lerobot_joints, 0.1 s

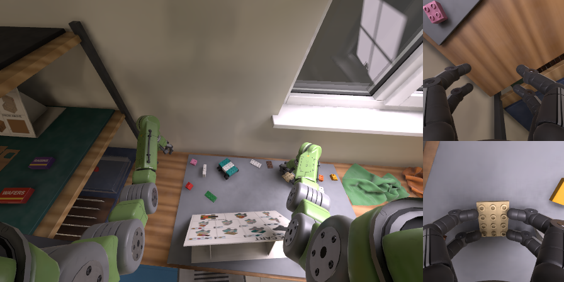R joints 34 20 24 35 152 94 -91, 491 -472 19, 0 0 -100, -88 -48 0, 39, tips 19 -28 131, 18 27 131, -18 27 130, -18 -27 131. L joints 5 24 17 61 41 -123 -11, 600 244 133, 3 3 -100, -67 74 0, 70, tips 19 43 145, 18 -43 145, -18 -42 145, -18 42 145. Torso joints 815. Base. Camera 110 -5 875, 61 -3 -79, -5 -100 0
{"right_j1.pos": 34.0, "right_j2.pos": 19.9, "right_j3.pos": 23.5, "right_j4.pos": 35.4, "right_j5.pos": 151.9, "right_j6.pos": 94.3, "right_j7.pos": -90.8, "right_grip.pos": 31, "right_thumb_x.pos": 18.5, "right_thumb_y.pos": -27.9, "right_thumb_z.pos": 131.2, "right_index_x.pos": 18.4, "right_index_y.pos": 26.8, "right_index_z.pos": 130.5, "right_middle_x.pos": -18.4, "right_middle_y.pos": 26.7, "right_middle_z.pos": 130.4, "right_ring_x.pos": -18.4, "right_ring_y.pos": -27.1, "right_ring_z.pos": 130.5, "left_j1.pos": 4.6, "left_j2.pos": 23.8, "left_j3.pos": 16.6, "left_j4.pos": 60.6, "left_j5.pos": 41.0, "left_j6.pos": -122.5, "left_j7.pos": -10.6, "left_grip.pos": 55, "left_thumb_x.pos": 18.5, "left_thumb_y.pos": 42.9, "left_thumb_z.pos": 145.4, "left_index_x.pos": 18.4, "left_index_y.pos": -42.7, "left_index_z.pos": 145.2, "left_middle_x.pos": -18.4, "left_middle_y.pos": -42.5, "left_middle_z.pos": 145.1, "left_ring_x.pos": -18.4, "left_ring_y.pos": 42.5, "left_ring_z.pos": 145.2, "t1.pos": 815.2, "forward.pos": 0.0, "left.pos": 0.0, "turn_left.pos": 0.0}

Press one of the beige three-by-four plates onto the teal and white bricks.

{"right_j1.pos": 33.9, "right_j2.pos": 20.4, "right_j3.pos": 22.7, "right_j4.pos": 35.0, "right_j5.pos": 152.3, "right_j6.pos": 93.2, "right_j7.pos": -90.3, "right_grip.pos": 31, "right_thumb_x.pos": 18.5, "right_thumb_y.pos": -27.6, "right_thumb_z.pos": 131.0, "right_index_x.pos": 18.4, "right_index_y.pos": 27.2, "right_index_z.pos": 130.6, "right_middle_x.pos": -18.4, "right_middle_y.pos": 27.1, "right_middle_z.pos": 130.5, "right_ring_x.pos": -18.4, "right_ring_y.pos": -27.1, "right_ring_z.pos": 130.5, "left_j1.pos": 4.6, "left_j2.pos": 23.8, "left_j3.pos": 16.6, "left_j4.pos": 60.6, "left_j5.pos": 41.0, "left_j6.pos": -122.5, "left_j7.pos": -10.6, "left_grip.pos": 56, "left_thumb_x.pos": 18.8, "left_thumb_y.pos": 43.4, "left_thumb_z.pos": 145.1, "left_index_x.pos": 18.4, "left_index_y.pos": -42.8, "left_index_z.pos": 145.2, "left_middle_x.pos": -18.4, "left_middle_y.pos": -41.9, "left_middle_z.pos": 144.9, "left_ring_x.pos": -18.4, "left_ring_y.pos": 42.3, "left_ring_z.pos": 145.4, "t1.pos": 815.2, "forward.pos": 0.0, "left.pos": 0.1, "turn_left.pos": 0.0}
